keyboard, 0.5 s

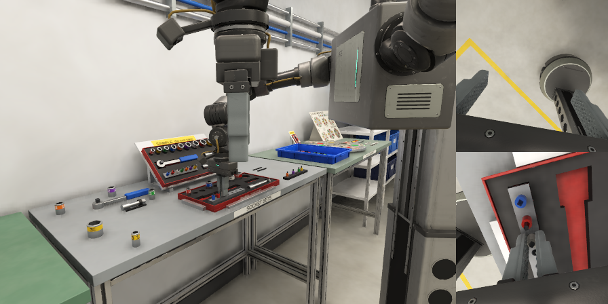R -25 331 968, 0 100 0, -73 0 68, 11. L 16 54 352, 0 100 0, 9 0 100, 110. Base. Camera 1255, 0 18 98, 100 2 0

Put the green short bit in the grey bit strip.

R> d1 r12 w1 z15
